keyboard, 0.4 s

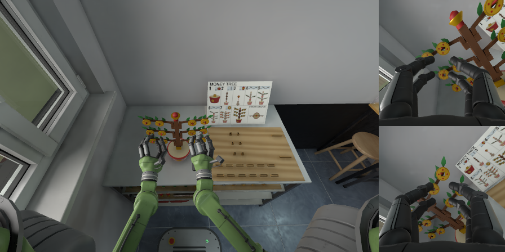R 52 575 380, -3 -6 100, 67 74 6, 29, tips 18 -23 147, 18 22 147, -18 22 147, -18 -22 146. L -154 584 375, -2 -5 100, 73 68 5, 29, tips 18 24 147, 18 -22 146, -18 -22 147, -18 22 147. Base. Head 0 52. Camera 891, 0 79 61, 100 0 0

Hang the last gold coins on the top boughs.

R> d1 r1 s42 z21 thumb 0 -3 0 index 0 3 0 middle 0 3 0 ring 0 -3 0 L> d1 s42 z20 thumb 0 3 0 index 0 -3 0 middle 0 -3 0 ring 0 3 0
